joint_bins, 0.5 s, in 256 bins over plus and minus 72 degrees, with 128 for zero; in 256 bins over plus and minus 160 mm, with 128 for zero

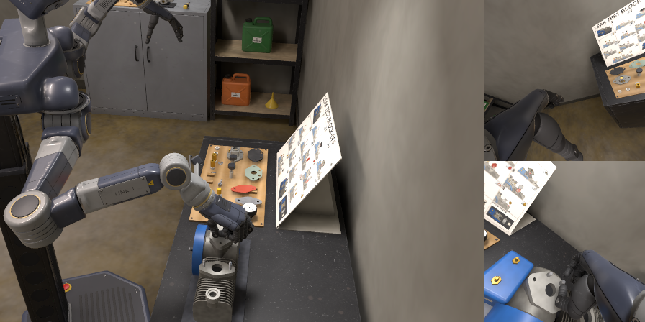R joints 101 78 -79 100 67 -63 21, 422 -528 133, 7 -2 -100, 92 -39 7, 7, tips 17 31 106, 18 63 108, 7 43 74, -10 40 65, -22 40 58. L joints 71 101 -42 103 91 -103 34, 422 298 359, 0 0 -100, -100 0 0, 96, tips 15 12 123, 21 -106 124, 4 -106 125, -13 -107 122, -28 -104 102. Torso joints 618. Base. Camera 155 -1294 887, 29 79 -55, 95 -32 4

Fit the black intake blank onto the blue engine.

127 132 133 128 133 124 128 19 128 128 128 128 128 128 128 128 128 128 129 129 128 127 129 128 128 128 128 128 128 128 255 128 128 128 128 128 128 128 128 128 128 128 128 128 128 128 128 128 128 128
